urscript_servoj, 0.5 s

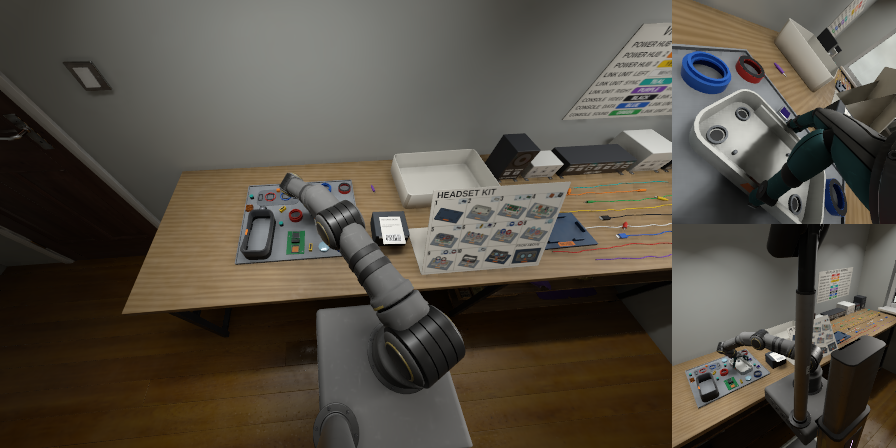R joints -27 75 0 45 -36 76 122, 578 142 817, 1 -1 -100, 15 -99 1, 81, tips 13 -14 101, 18 92 103, 3 90 105. Torso joints 576. Base. Head -5 55. Camera 11 153 1538, 57 -5 -82, -9 -100 0
servoj([-0.4677, 1.3166, -0.0065, 0.7815, -0.6327, 1.3239, 2.1358])
rq_move(0)
set_thumb([0.013, -0.014, 0.101])
set_index([0.018, 0.092, 0.103])
set_middle([0.003, 0.090, 0.105])
set_torso([0.576])
set_base([0.000, 0.000, 0.0000])
set_head([-0.0893, 0.9598])

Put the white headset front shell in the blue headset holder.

servoj([-0.4652, 1.1545, -0.0063, 0.8691, -0.6191, 1.3798, 2.0863])
rq_move(10)
set_thumb([0.013, 0.003, 0.105])
set_index([0.018, 0.078, 0.107])
set_middle([0.003, 0.085, 0.106])
set_base([0.000, 0.000, -0.0001])
